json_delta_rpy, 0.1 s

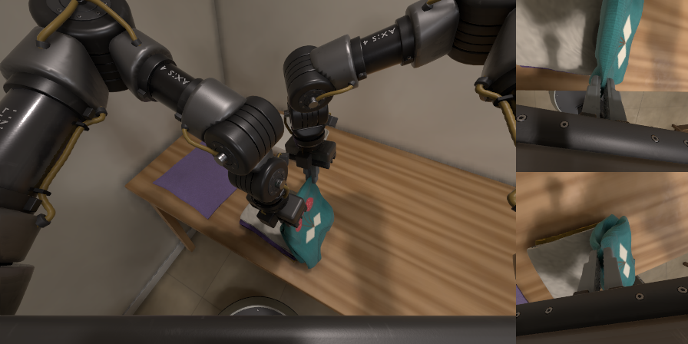R 466 -147 184, -12 -22 -97, -54 -81 25, 7. L 341 -67 183, 6 -32 -95, -56 -80 23, 7. Base. Head 0 52. Camera 125 0 645, 61 0 -79, 0 -100 0

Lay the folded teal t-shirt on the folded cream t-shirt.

{"right": {"position": {"x": 4.2, "y": 5.2, "z": -6.3}, "rotation": {"roll": -0.2, "pitch": 0.1, "yaw": 0.0}, "grip": 0.04}, "left": {"position": {"x": 3.7, "y": 4.9, "z": -6.7}, "rotation": {"roll": -0.1, "pitch": 0.5, "yaw": 0.2}, "grip": 0.04}}
